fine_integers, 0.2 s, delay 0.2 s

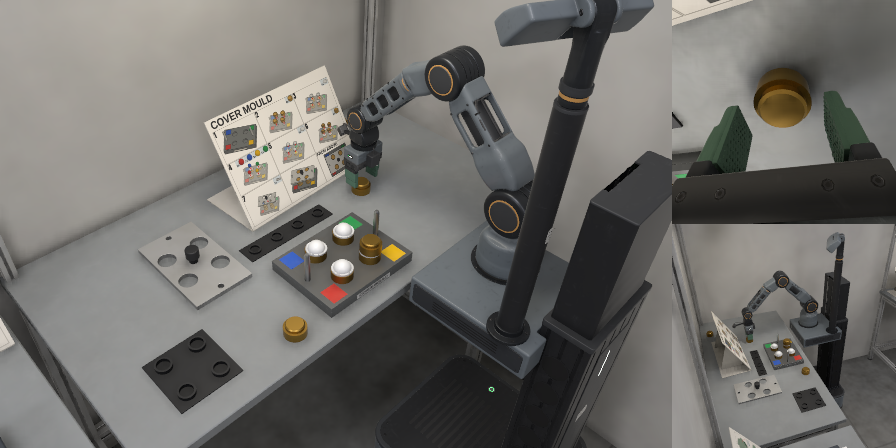R 535 -14 929, 1 1 -100, -2 -100 -1, 66. Base. Camera -421 1027 1967, 54 -53 -65, -70 -72 1
53454,-1363,92919,-31361,276,-157,6615,0,0,0

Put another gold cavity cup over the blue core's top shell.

53455,-1242,89823,-31423,273,-236,2615,-1,2,3
